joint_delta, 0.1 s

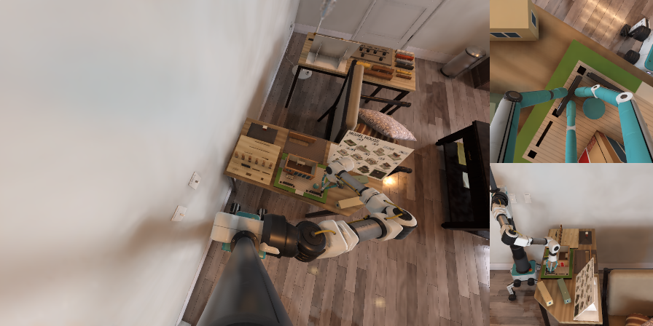R joints 67 72 -102 100 80 -71 -51, 394 -499 55, -22 -5 -97, 12 99 -8, 14, tips 0 -14 199, 11 7 199, -12 7 199. Torso joints 512. Base. Camera 30 -1 1215, 35 8 -93, 20 -98 -1

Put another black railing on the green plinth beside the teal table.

R506522507526494503503493t500504500i496498500m503498500 B500500500
